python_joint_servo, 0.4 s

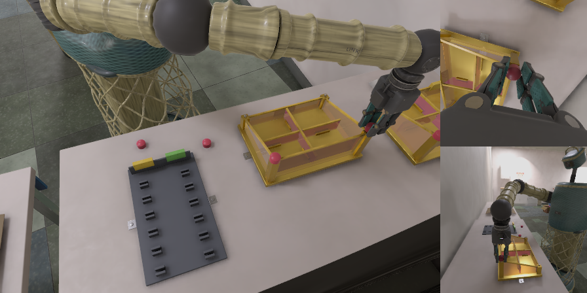R joints 105 -1 64 52 -62 -79 -13, 925 142 147, 1 0 -100, 87 -49 1, 25. Torso joints 653. Base. Camera 953 -491 736, -40 42 -82, 74 68 -1
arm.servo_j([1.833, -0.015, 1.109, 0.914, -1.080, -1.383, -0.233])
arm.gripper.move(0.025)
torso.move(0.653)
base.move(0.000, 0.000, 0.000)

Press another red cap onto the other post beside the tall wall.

arm.servo_j([1.825, -0.016, 1.101, 0.917, -1.080, -1.371, -0.231])
arm.gripper.move(0.001)
